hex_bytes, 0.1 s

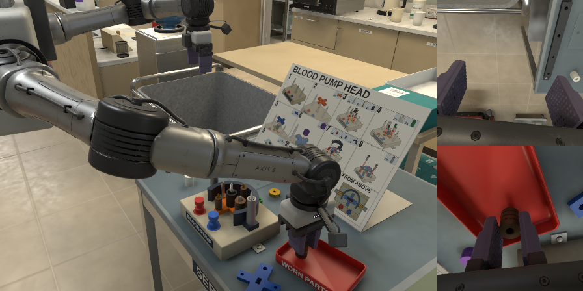R 165 524 546, 0 100 0, -89 0 -46, 23. L -62 313 1098, 0 100 0, 38 0 -92, 94. Base. Camera 563, 0 48 88, 100 1 0

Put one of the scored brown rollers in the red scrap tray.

800800800800800800A6F800800800800800800000800800800
